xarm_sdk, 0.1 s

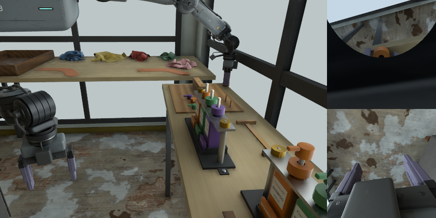R 391 23 750, 0 0 -100, 0 -100 0, 94. L -15 874 821, 0 0 -100, 75 -66 0, 47. Base. Camera 938 128 1163, -85 34 -40, 37 93 1
right.set_servo_cartesian([390.9, 23.2, 750.3, 180.0, 0.0, 0.0])
right.set_gripper_position(850)
left.set_servo_cartesian([-14.6, 874.0, 821.0, 179.8, 0.1, 48.5])
left.set_gripper_position(427)
base.move(0.0, 0.0, 0.0)

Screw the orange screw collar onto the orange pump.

right.set_servo_cartesian([391.0, 23.8, 750.7, 180.0, 0.0, 0.0])
left.set_servo_cartesian([-14.4, 873.9, 815.6, 179.9, 0.1, 48.4])
